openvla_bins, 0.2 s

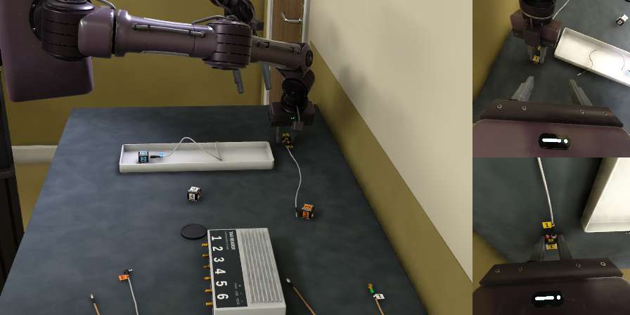R 133 -53 1706, -9 62 78, -99 5 -15, 25. L 49 -190 1716, 19 98 -6, -93 16 -34, 70. Base. Camera 734, 2 -89 -45

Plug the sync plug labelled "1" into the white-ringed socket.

136 129 126 121 168 146 0 128 128 128 128 128 128 163 128 128 128
